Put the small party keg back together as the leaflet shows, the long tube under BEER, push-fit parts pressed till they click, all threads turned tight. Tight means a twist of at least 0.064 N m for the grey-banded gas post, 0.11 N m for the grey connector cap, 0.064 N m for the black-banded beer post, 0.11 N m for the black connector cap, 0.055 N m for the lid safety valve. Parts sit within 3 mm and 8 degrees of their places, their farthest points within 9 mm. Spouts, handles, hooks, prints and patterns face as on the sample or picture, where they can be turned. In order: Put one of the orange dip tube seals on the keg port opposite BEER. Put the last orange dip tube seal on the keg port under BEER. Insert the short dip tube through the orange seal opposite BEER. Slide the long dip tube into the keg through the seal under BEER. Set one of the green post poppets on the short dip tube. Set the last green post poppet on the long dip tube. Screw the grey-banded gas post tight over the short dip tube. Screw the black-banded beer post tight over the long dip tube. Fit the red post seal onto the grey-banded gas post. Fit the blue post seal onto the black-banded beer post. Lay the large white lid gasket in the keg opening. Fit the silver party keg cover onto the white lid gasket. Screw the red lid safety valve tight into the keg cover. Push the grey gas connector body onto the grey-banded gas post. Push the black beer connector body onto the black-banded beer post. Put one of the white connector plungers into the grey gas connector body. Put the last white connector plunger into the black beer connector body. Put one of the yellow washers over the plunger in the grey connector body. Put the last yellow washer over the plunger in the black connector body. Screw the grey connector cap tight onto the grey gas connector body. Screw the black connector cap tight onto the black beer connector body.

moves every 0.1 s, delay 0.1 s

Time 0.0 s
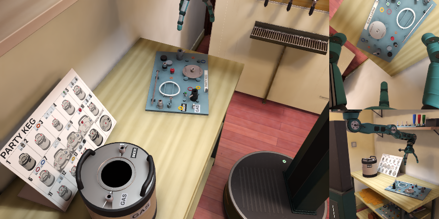C547 R524646513500600500400500507148t500416653i573542653m427542653e561568483

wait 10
Rt500506500i495497500m505497500
Rt500512500i490494500m510494500
Rt500511500i490494500m510494500
Rt500509500i491495500m509495500
Rt500506500i491495500m509495500
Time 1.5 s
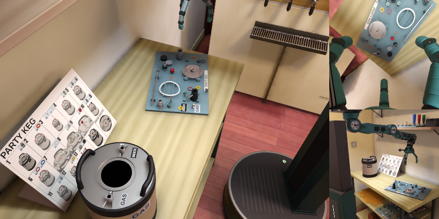C547 R524646513500600500400500507125t500429653i561535653m439535653e561568483

Rt500505500i491495500m509495500
Rt500505500i491495500m509495500
Rt500507500i491495500m509495500
Rt500508500i490494500m510494500
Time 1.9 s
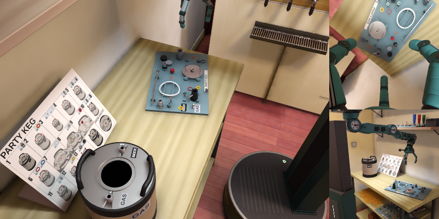C547 R524646513500600500400500507103t500437653i550529653m450529653e561568483

Rt500508500i490494500m510494500
Rt500508500i490494498m510494498
Rt500508499i490494492m510494492
Rt500508500i490494488m510494488
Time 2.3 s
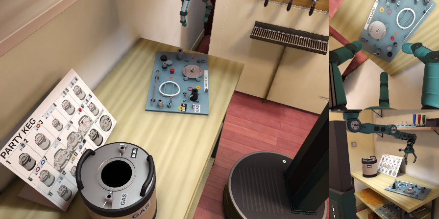C547 R524646513500600500400500507076t500447653i537521650m463521650e561568483

Rt500509499i489494487m511494487
Rt500512492i490494491m510494491
Rt500512488i491495495m509495495
Rt500512486i498499498m502499498
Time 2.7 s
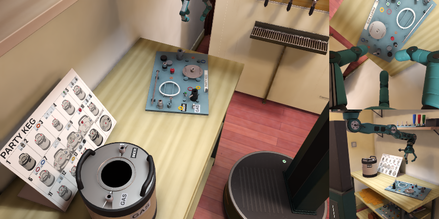C547 R524646513500600500400500507046t500462645i524514637m476514637e561568483

Rt500511491i497498499m503498499
Rt500509496i498499500m502499500
Rt500506499
Rt500497502i496498498m504498498
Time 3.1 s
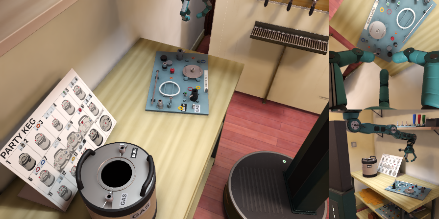C547 R524646513500600500400500507034t500474637i521512636m479512636e561568483

Rt500503498i487493492m513493492
Rt500503500i500500501m500500501
Rt500503499
Ri507504504m493504504
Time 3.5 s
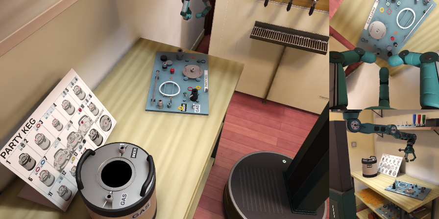C547 R524646513500600500400500507027t500476636i518510635m482510635e561568483

hold
hold
hold
R499500500500499501500
R497502500499497502500
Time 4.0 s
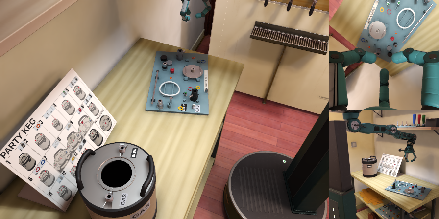C547 R524646513500600500400500507032t500475636i521512636m479512636e561567483

R493503501498494503500
R490506502497490505500
R487507503497487507500
R486507503496483509500e503515501
